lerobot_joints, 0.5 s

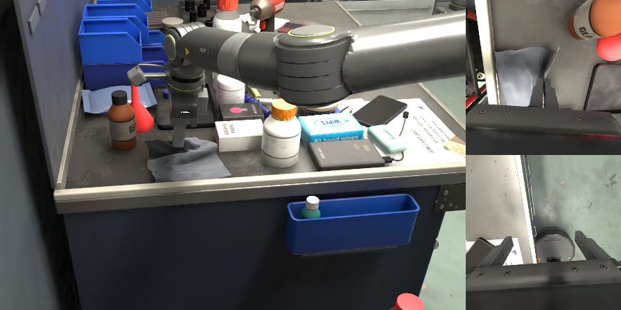R joints 60 -21 57 -5 -115 28, 596 65 992, 0 0 -100, 0 -100 0, 110. L joints -11 84 67 86 -68 64, 353 751 951, 13 11 -99, 99 -2 13, 2. Torso joints 761. Camera -533 794 1496, 82 -14 -55, -15 -99 3
{"right_j1.pos": 60.3, "right_j2.pos": -20.9, "right_j3.pos": 57.4, "right_j4.pos": -4.7, "right_j5.pos": -114.8, "right_j6.pos": 28.2, "right_grip.pos": 100, "left_j1.pos": -10.6, "left_j2.pos": 83.6, "left_j3.pos": 67.1, "left_j4.pos": 85.9, "left_j5.pos": -68.3, "left_j6.pos": 64.3, "left_grip.pos": 2, "t1.pos": 760.6}

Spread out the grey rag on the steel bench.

{"right_j1.pos": 60.4, "right_j2.pos": -20.8, "right_j3.pos": 57.1, "right_j4.pos": -4.6, "right_j5.pos": -114.6, "right_j6.pos": 28.2, "right_grip.pos": 100, "left_j1.pos": -28.6, "left_j2.pos": 93.3, "left_j3.pos": 71.2, "left_j4.pos": 109.0, "left_j5.pos": -47.1, "left_j6.pos": 58.1, "left_grip.pos": 4, "t1.pos": 760.5}
